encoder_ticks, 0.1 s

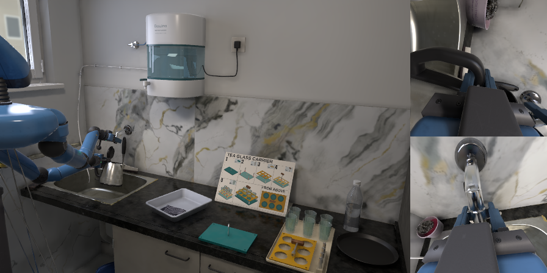R joints -22 55 58 -33 -59 32, 856 -11 245, 88 -14 -45, -14 -99 2, 44. L joints -20 36 63 -53 -42 141, 817 78 100, 93 23 -29, 30 0 95, 23. Torso joints 585. Base. Camera -991 -1300 810, 92 32 -23, 33 -94 2
1796,2678,2711,1678,1379,2414,44,1825,2454,2760,1447,1576,3653,23,585,0,0,2048

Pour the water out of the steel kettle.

1793,2683,2700,1665,1377,2430,66,1826,2453,2769,1463,1573,3650,0,585,0,0,2048
